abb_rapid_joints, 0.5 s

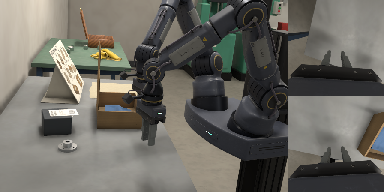R joints -25 34 -5 113 -24 44 33, 399 -85 940, 0 -1 -100, 11 -99 1, 33. L joints -5 36 3 99 -28 51 32, 477 174 939, 0 0 -100, 10 -99 0, 33. Torso joints 546. Base. Camera 902 1138 1392, -37 -89 -28, -93 36 8
T_ROB_R: MoveAbsJ [-25.1,33.7,-4.9,112.6,-23.7,43.7,33.0], vmax, fine, tool0;
T_ROB_R: g_MoveTo 32.9;
T_ROB_L: MoveAbsJ [-4.6,36.0,3.1,99.2,-28.4,51.1,32.4], vmax, fine, tool0;
T_ROB_L: g_MoveTo 32.8;
Set_torso [546.5];
Set_base [0.0,0.0,0.0];

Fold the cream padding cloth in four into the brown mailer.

T_ROB_R: MoveAbsJ [-25.0,33.5,-5.0,112.8,-23.8,43.5,32.9], vmax, fine, tool0;
T_ROB_L: MoveAbsJ [-4.8,36.0,3.0,99.2,-28.4,51.1,32.6], vmax, fine, tool0;
Set_base [-3.0,-65.5,-3.0];
